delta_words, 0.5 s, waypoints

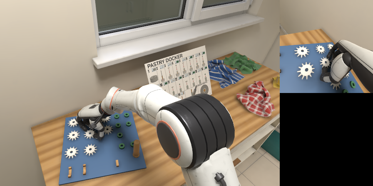R -201 717 531, -6 99 -9, -83 0 56, 28, tips 23 32 157, 23 101 159, 9 62 105, -14 57 93, -30 56 84. Base. Camera 725, 3 65 76, 100 -4 0

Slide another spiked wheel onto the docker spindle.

R down 3 tipaway 0 close 8t501506497i501494497m500499494r499500495l501501495 B500500500
